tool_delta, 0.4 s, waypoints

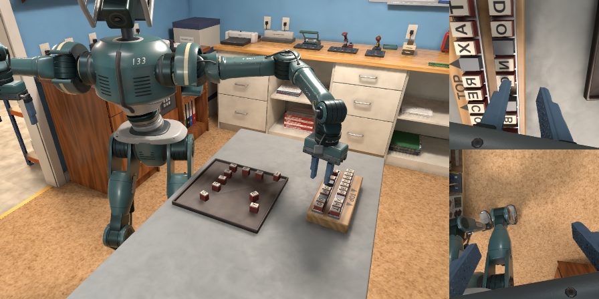R -660 412 916, 0 100 0, -100 0 9, 110. L 277 542 776, 0 100 1, -73 -1 68, 32. Base. Camera 1488, 0 50 87, 100 1 0

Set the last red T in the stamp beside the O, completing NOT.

R500500500 L499580501500500585500 B500500500
